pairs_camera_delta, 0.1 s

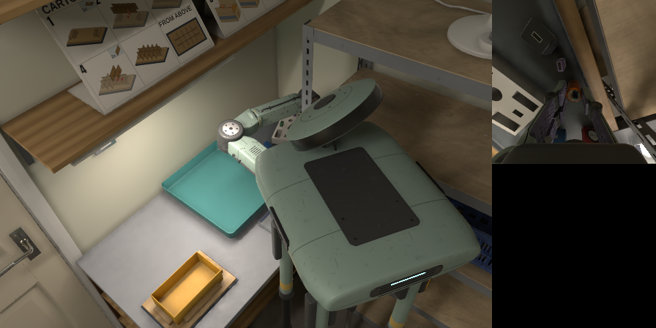R 263 -83 1797, 8 69 71, 41 63 -66, 25. Base. Camera 1300, -9 -70 -71

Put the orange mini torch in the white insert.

position x=-1 y=-10 z=-11 grip=-4 | base forward=+0 left=+0 turn_left=+0.0
